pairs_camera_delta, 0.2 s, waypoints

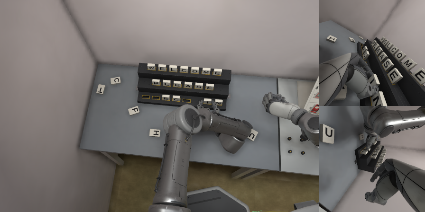R 480 -37 1128, 17 -58 80, -99 -9 14, 19, tips 14 26 134, 16 76 135, 7 47 80, -11 43 72. L 226 -17 1258, 14 -74 65, 99 6 -15, 17, tips 15 -28 134, 16 -74 136, 7 -48 68, -11 -46 60. Base. Camera 2088, -6 -35 -94

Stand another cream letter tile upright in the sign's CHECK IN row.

R: position x=+0 y=+0 z=+0 rotation rx=+0.2 ry=-0.3 rz=-0.1 grip=+1 thumb thumb_x=+0 thumb_y=+0 thumb_z=+0 index index_x=+0 index_y=-1 index_z=+0 middle middle_x=+0 middle_y=+0 middle_z=+0 ring ring_x=+0 ring_y=+0 ring_z=-1 | L: position x=-1 y=+2 z=+1 rotation rx=+0.1 ry=+0.0 rz=+0.0 grip=+1 thumb thumb_x=+0 thumb_y=+1 thumb_z=+0 index index_x=+0 index_y=+0 index_z=+0 middle middle_x=+0 middle_y=+1 middle_z=+1 ring ring_x=+0 ring_y=+1 ring_z=+1 | base forward=+0 left=+0 turn_left=+0.0
